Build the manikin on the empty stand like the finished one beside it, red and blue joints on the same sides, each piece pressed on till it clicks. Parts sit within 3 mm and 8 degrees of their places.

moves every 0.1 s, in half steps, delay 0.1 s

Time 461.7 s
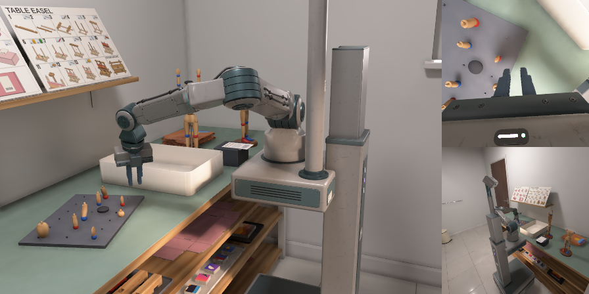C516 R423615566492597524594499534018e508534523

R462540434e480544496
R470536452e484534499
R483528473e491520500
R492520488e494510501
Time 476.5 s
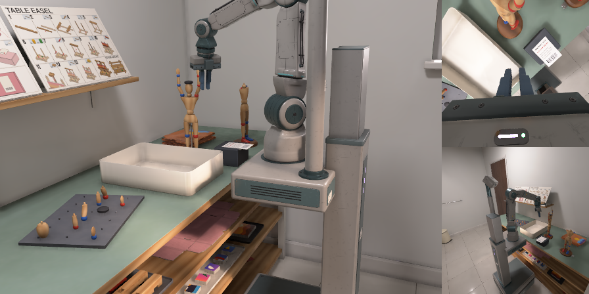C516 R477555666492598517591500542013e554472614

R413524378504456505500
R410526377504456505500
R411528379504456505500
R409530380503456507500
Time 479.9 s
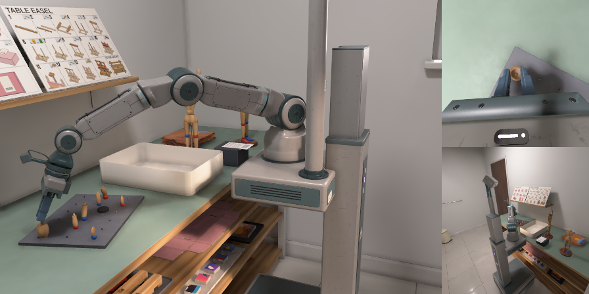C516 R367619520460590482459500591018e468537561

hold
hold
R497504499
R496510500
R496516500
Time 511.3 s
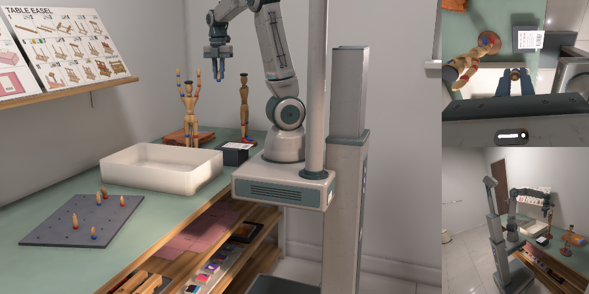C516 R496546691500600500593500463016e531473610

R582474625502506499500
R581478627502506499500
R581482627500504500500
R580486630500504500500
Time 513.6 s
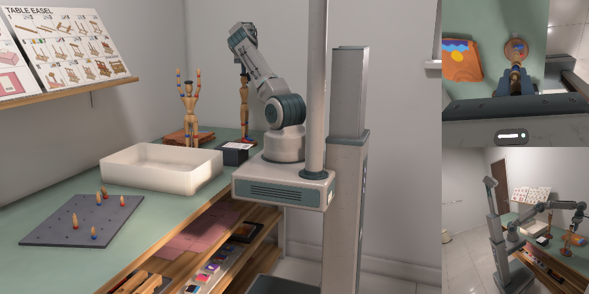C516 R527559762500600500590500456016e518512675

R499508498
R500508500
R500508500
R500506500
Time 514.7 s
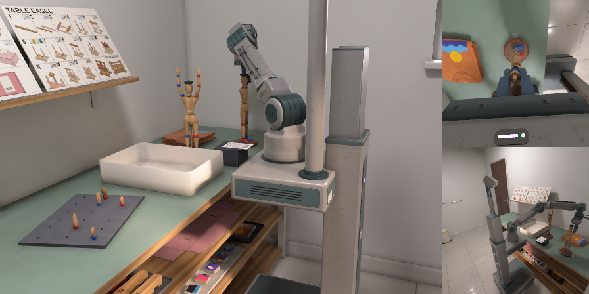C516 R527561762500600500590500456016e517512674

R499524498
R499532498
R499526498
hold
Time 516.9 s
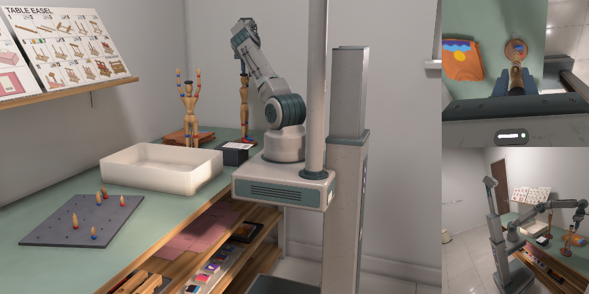C516 R527552763500600501590500457024e521512676

R463430427500498500500e460440430
R448444401
R440460385500496500500
R438476376500496500500
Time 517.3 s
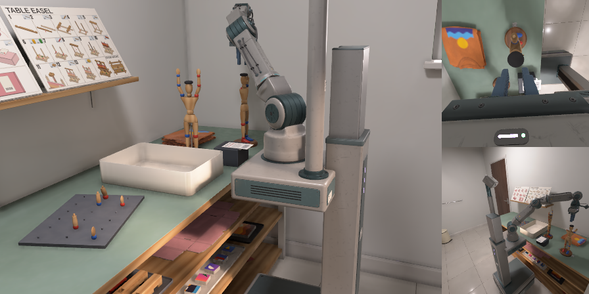C516 R520538749500600501590500457024e515500663

R438486375499496498500
R434498376497494499500e495442374
R433506375497494499500e511450379
R433512375500494500500e530454386
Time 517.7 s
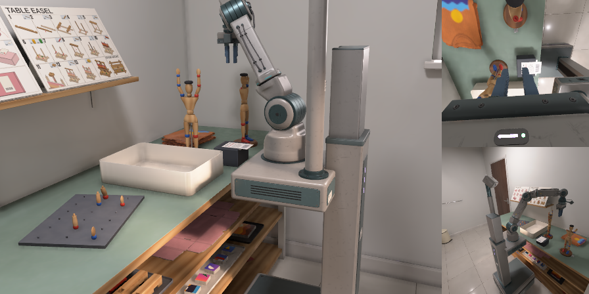C516 R507535723500600501592500461024e510485635

R433516375500492500500
R432522377500492500500
R431528380498494501506
R431532380497494499500
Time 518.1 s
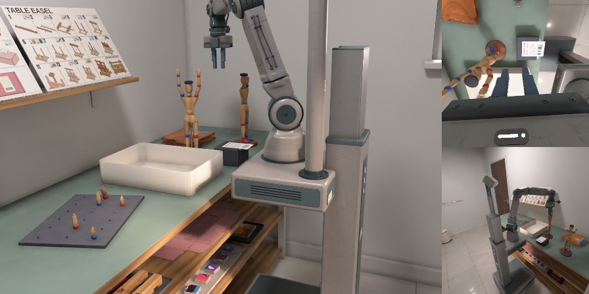C516 R493538697500600501594501465024e520476613

R431534380497492499500
R429538381500492500500
R430540383500494500500
R431544384498494501500
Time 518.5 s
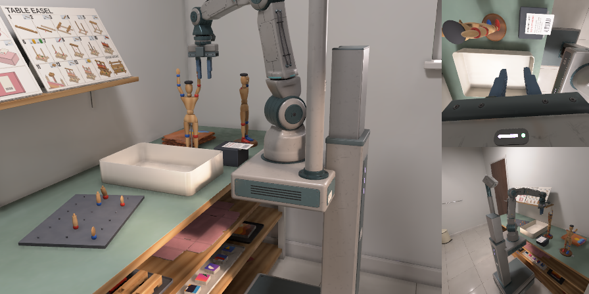C516 R478546672500600501595500470030e536472607

R430548387498492501500
R431552389498492501500
R431554389500494500500
R428556392500494500500e444512449
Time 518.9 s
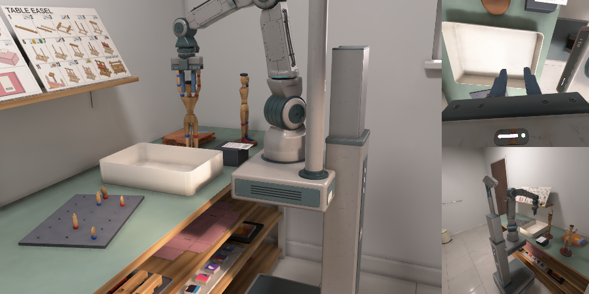C516 R463556648500600500597500475030e535472604

R429558394498494501500e436518440
R428562397498494501500
R427564400498494501500
R426568402501492502500
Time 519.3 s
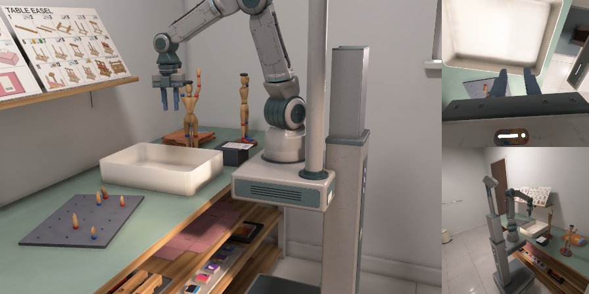C516 R448568626501600500598500479030e522475593

R425570403501492502500
R424572406498494501500
R422576411498494501500
R420580416
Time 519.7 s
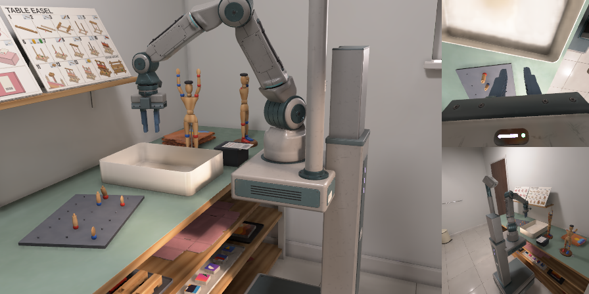C516 R433583605501600501599500484030e506484580

R416582423499496503500e422574449
R413584433499496503500
R411586443
R414582464498498501500
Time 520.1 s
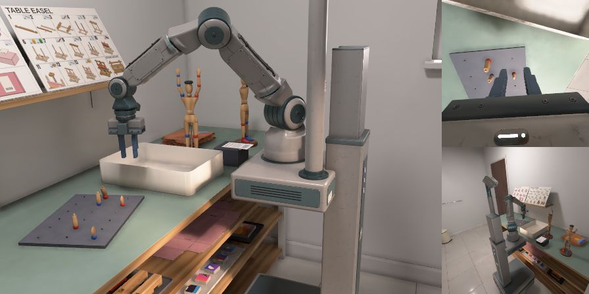C516 R415600588500600500599500487030e490499570

R419574483
R432556506
R447540519
R465522524
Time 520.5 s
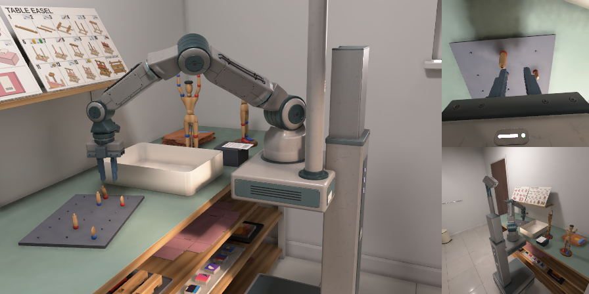C516 R399616583501600500599499488030e475516568

R478512519
R490504511
hold
hold
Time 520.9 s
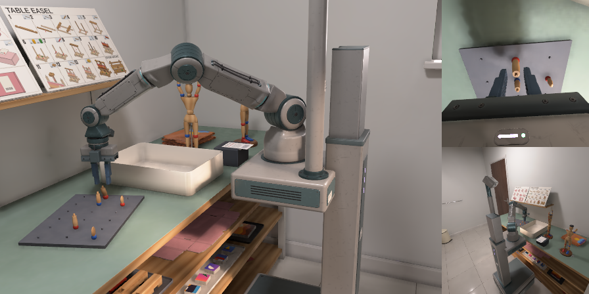C516 R394619587500600500599500488030e471521571

hold
R501512502500498500500
R504526503
R504538503
R501540502
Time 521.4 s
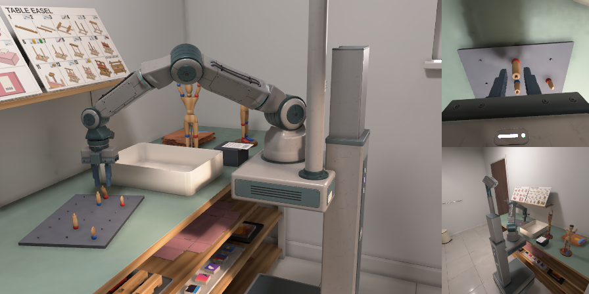C516 R394622587500600500599500489030e470522571

R500536500
R500528500
R502514499
R500506500500500500471
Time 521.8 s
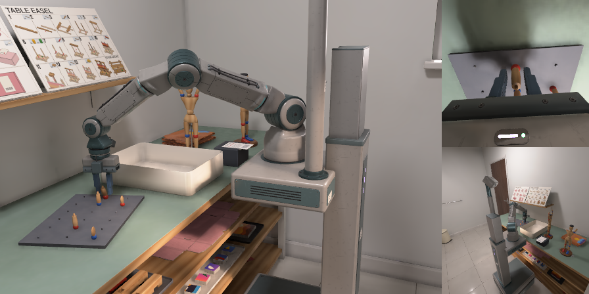C516 R394629587500600500599500489030e468526571

hold
hold
hold
hold
R500492500
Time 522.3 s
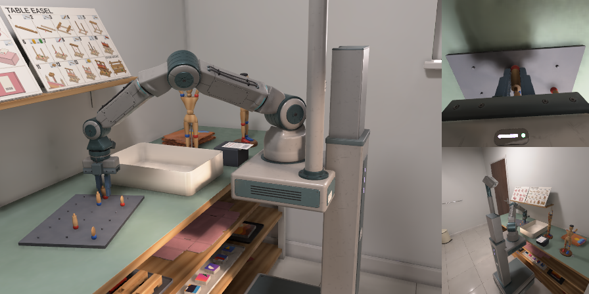C516 R394630587500600500599500489016e468527571

R501480502
R504460503
R507442505
R518420514
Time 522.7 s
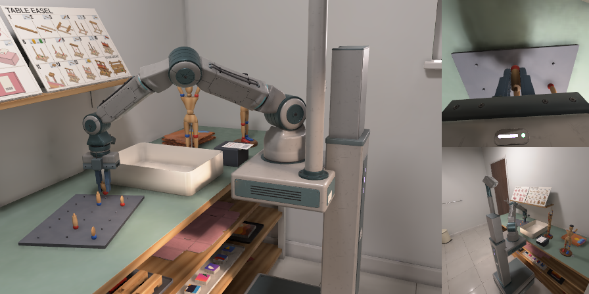C516 R394624588500600500599500489016e469524572

R530402526e541434502
R549392543500502500500
R564390554
R576396566502504499500
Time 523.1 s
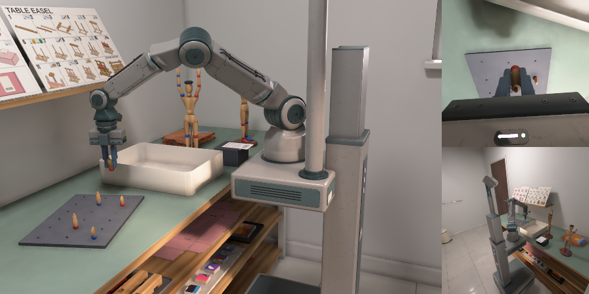C516 R402604594499600500599501488016e478510573

R584402573501506497500
R590412577501506497500
R593418582500506500500
R595426587500508500500
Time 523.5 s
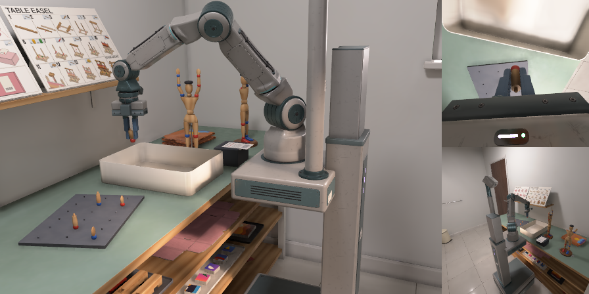C516 R420584609500600500599500484016e493492579

R596430589501510497500
R595436592501508497500e578452542
R598440593502508499500
R599444595502508499500
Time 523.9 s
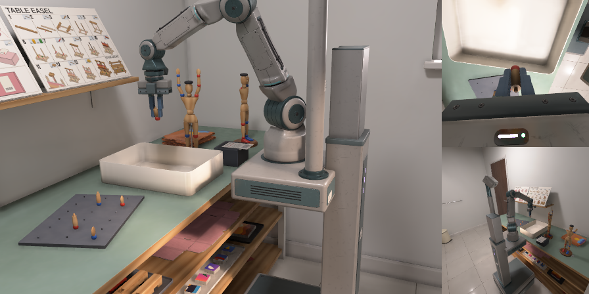C516 R440570628499600500598501478016e511480589

R599446599501508497500
R597450600499508498500
R598454602500508500500
R599458604502510499500
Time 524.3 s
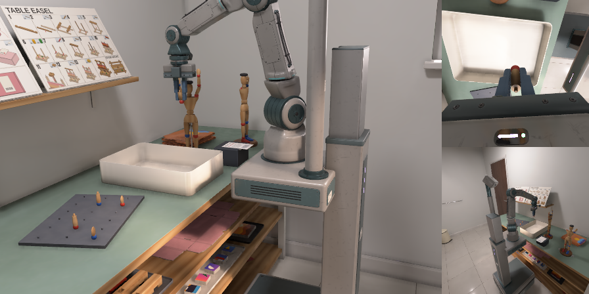C516 R461559648499600499596500473016e528473601

R598462606502510499500
R594466608501508497500
R592468609502508499500
R590474610502508499500
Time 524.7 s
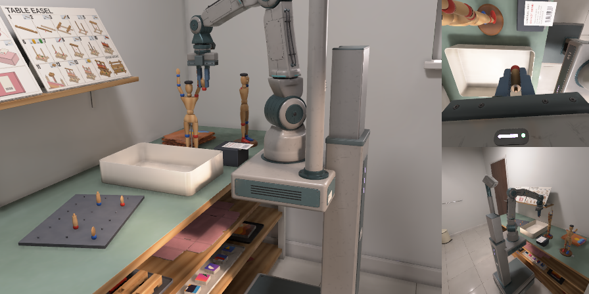C516 R481552670500600500594500467016e541471609

R592478613500508500500e432510497
R587484616500508500500
R581488619502508499500
R579496622501508497500
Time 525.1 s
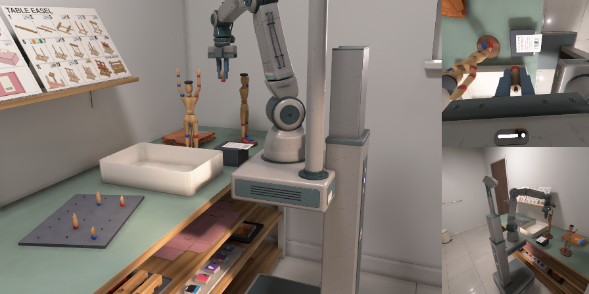C516 R500547693499600500592500461016e529473610

R575502624502506499500
R565512626500504500500
R560520629500504500500
R542534624
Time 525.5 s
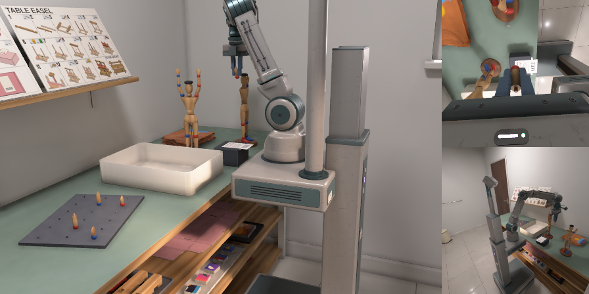C516 R515548719500600499591500458016e513482629

R527540611503502501500
R511538588503502501500e488556586
R499534567
R491526542
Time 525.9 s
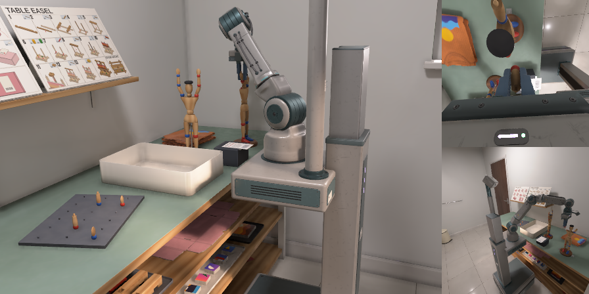C516 R520556741500600499590500456016e509494652

R493516523
R497506508
hold
hold
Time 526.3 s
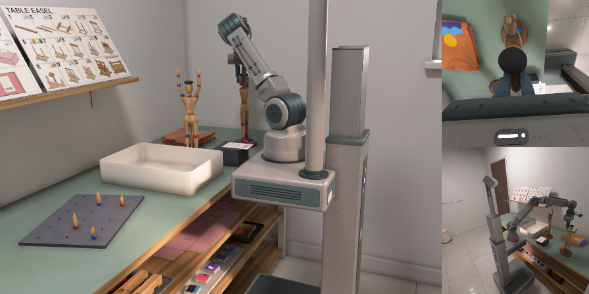C516 R519559745500600500590500456016e509499658

hold
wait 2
R500502500
R500506500
R500510500
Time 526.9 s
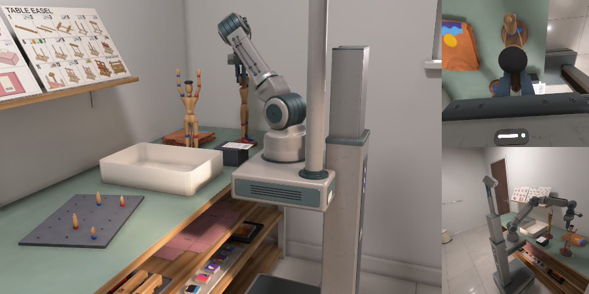C516 R519559745500600500590500456016e509499658

R500512500
R500514500
R500516500
R500524500
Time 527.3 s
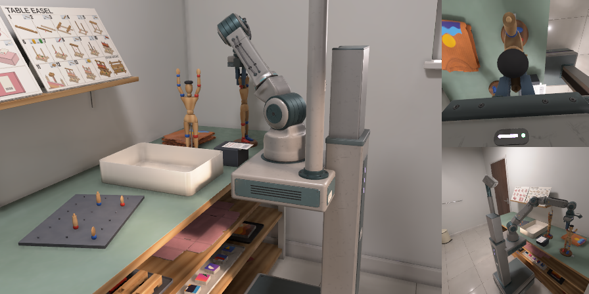C516 R519562745500600500590500456016e508500658

R500528500
R500526500
R499524503500500500500
R500512504
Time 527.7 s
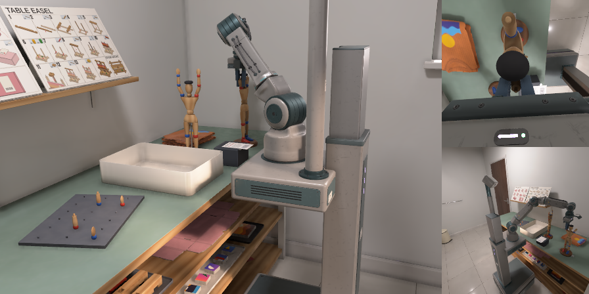C516 R519563745500600501590501456016e508500658

R500502504
R501500502
hold
R500500500
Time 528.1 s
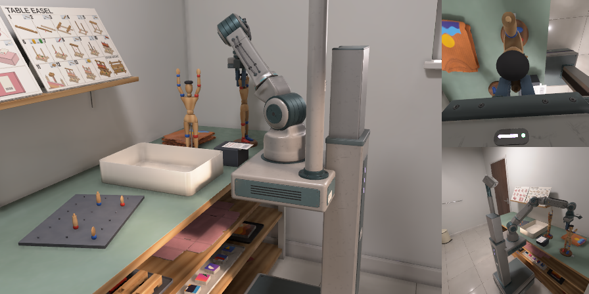C516 R519563745500600500590500456016e508500658

hold
R501500502500500500510
R500500500500500500508
R500498500
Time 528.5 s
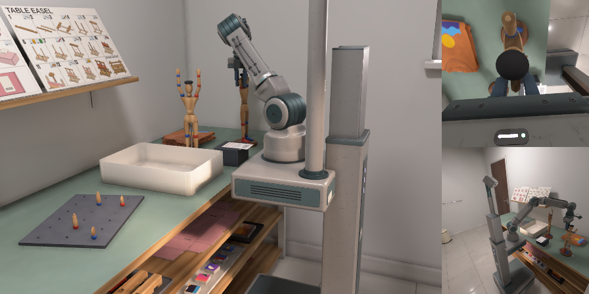C516 R519563745500600500590500456024e508500658

R500490500
R499480498
R497466490
R491454476
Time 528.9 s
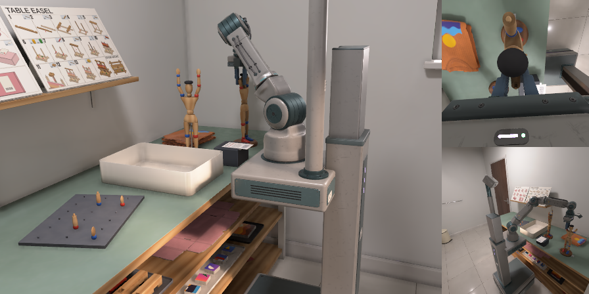C516 R519561745500600500590500456024e508499658

R482448449
R472450423e492454419
R460460399502498499500e494444394
R451474384e505440380
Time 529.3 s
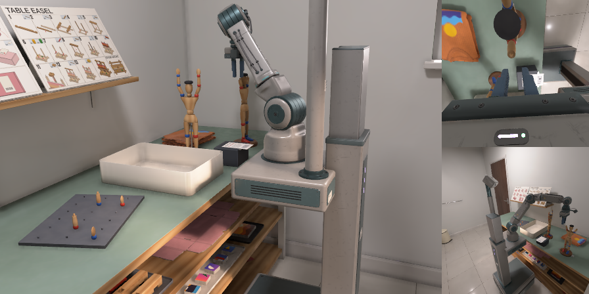C516 R514550733500600501590501456024e508492647

R445486376502498499500e522442374
R441496373504496498500
R439504374503496496500
R437510377503496496500e588458416
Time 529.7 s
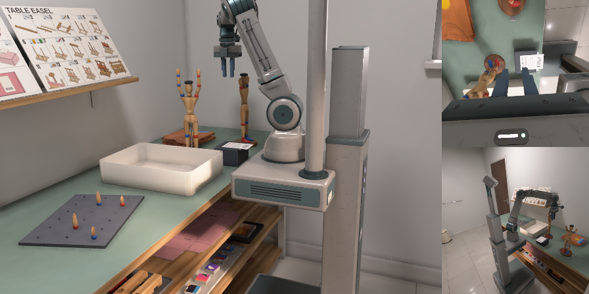C516 R503548707501600504591501458024e513480621

R434516381504494498500e606464443
R431518380504492498500e610472471
R429522381504494498500
R427526384504494498495
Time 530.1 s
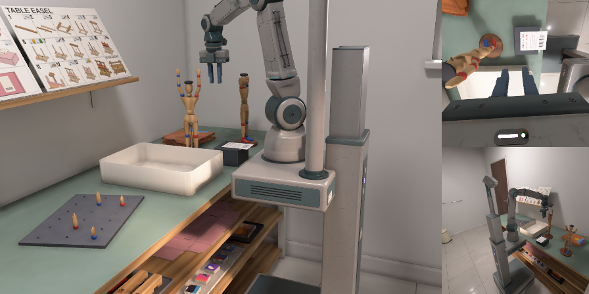C516 R489552682502600507593500462024e533472608

R426528387504494498500
R423530386504494498500
R422534389504494498500
R423536391504496498500
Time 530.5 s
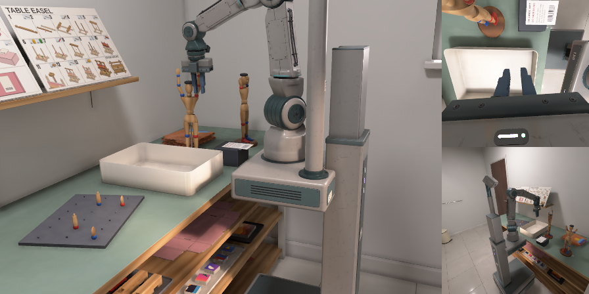C516 R473558658503599510594500467019e542471609

R420538394504496498500
R419540395504494498500
R418542398506492499500e425520432
R417544400506494499500
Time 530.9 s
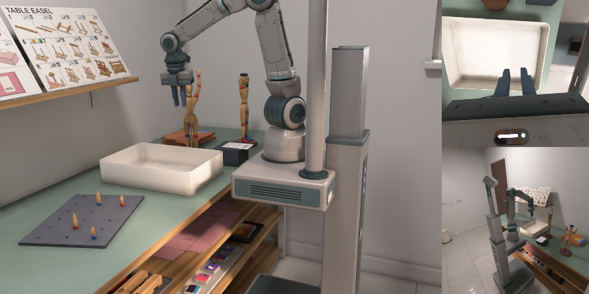C516 R456566636505599514595500470019e530473600

R415546401504494500500
R414548404504494500500
R414550408504494500500
R412554409504494498500
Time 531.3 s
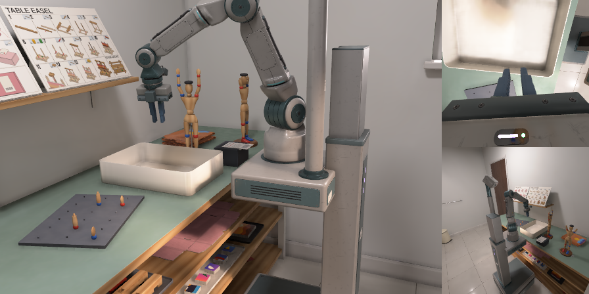C516 R438576615505598518597500474019e513479584

R411558412504494498500
R410560414504494500500
R409562417
R411566421503496501500
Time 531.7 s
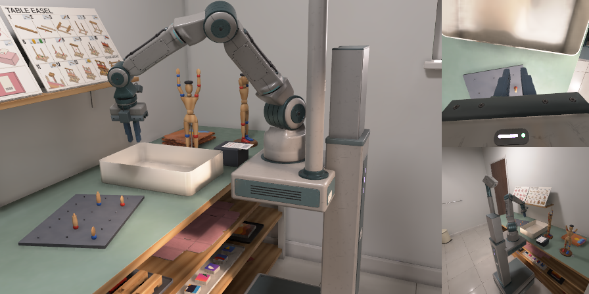C516 R419588597505597522598500478019e497493571

R411574425503496501500
R413578431
R424578443501498502500
R439576456
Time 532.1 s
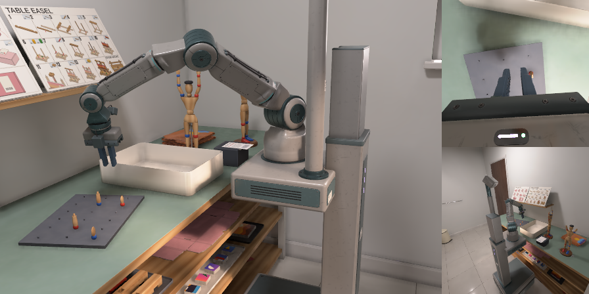C516 R401604581505597524598500480019e481512563

R458568472
R473558484
R486540494
R494524496
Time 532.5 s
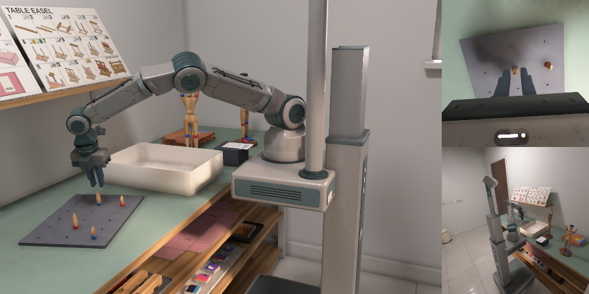C516 R393618575505597524598500480019e472527562

R498510501
hold
hold
R500498500
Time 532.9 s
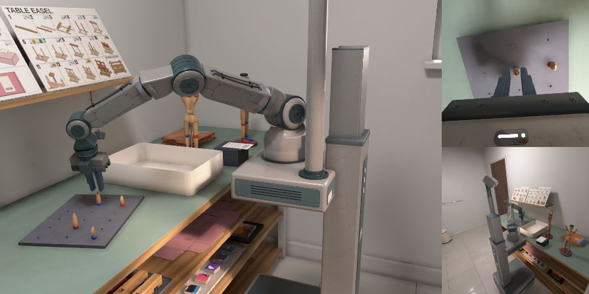C516 R392620575504597524598500481019e471529562

R500500500
R502510499
R503518501
R503516501
R501506502500500500482
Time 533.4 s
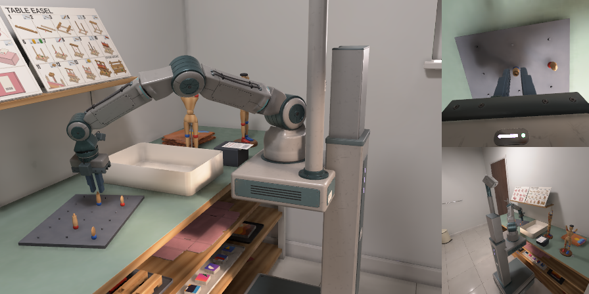C516 R392622575504597524598500481019e471530561

hold
R500500500
hold
hold
R500492500
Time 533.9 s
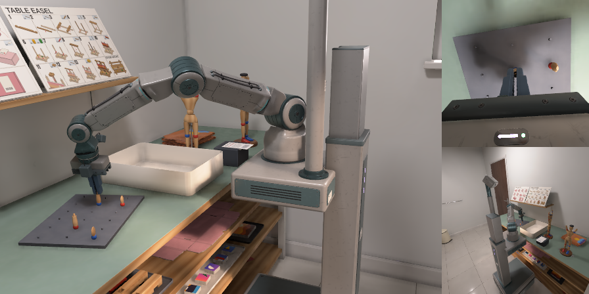C516 R393622575504597524598500481005e471531561

R501482502e505494496
R509468509
R518458520
R534446539
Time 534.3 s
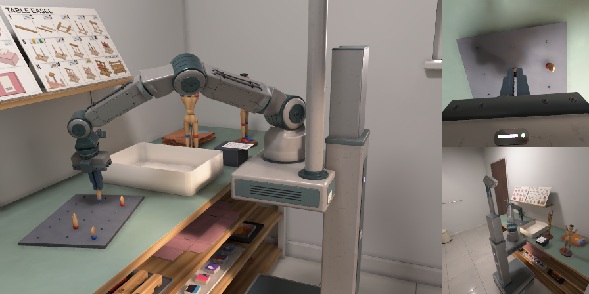C516 R394618576504597524598500481005e472529561

R549440556
R563434572
R571430583
R578430589
